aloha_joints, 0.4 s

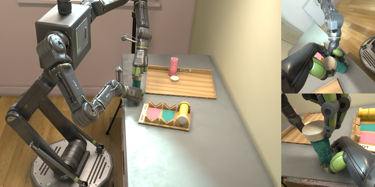R joints 42 30 -90 113 -3 -45 118, 364 87 14, -5 71 -70, 100 8 0, 29, tips 16 16 124, 14 75 125, 6 45 62, -10 43 56, -22 42 51. L joints 113 44 -131 122 112 -26 -31, 360 90 131, 0 0 -100, -6 100 0, 43, tips 15 -17 124, 24 -74 125, 6 -76 125, -10 -43 56, -22 -42 51. Torso joints 412. Base. Camera 646 -1457 1081, -14 82 -56, 98 20 5
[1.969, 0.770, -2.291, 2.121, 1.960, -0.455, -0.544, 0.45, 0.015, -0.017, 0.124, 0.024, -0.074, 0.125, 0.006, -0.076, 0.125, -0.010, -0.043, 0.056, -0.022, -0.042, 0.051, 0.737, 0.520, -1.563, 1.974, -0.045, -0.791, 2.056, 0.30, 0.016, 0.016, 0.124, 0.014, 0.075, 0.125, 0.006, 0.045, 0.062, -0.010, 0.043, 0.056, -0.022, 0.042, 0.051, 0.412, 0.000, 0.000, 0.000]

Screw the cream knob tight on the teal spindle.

[1.747, 0.726, -2.001, 1.895, 2.245, -0.927, -1.256, 0.29, 0.016, -0.047, 0.116, 0.022, -0.059, 0.122, 0.006, -0.059, 0.120, -0.010, -0.043, 0.055, -0.022, -0.042, 0.051, 0.741, 0.519, -1.564, 1.977, -0.038, -0.794, 2.054, 0.14, 0.017, 0.046, 0.116, 0.019, 0.045, 0.117, 0.006, 0.045, 0.062, -0.011, 0.043, 0.056, -0.021, 0.041, 0.052, 0.410, 0.000, 0.000, 0.000]
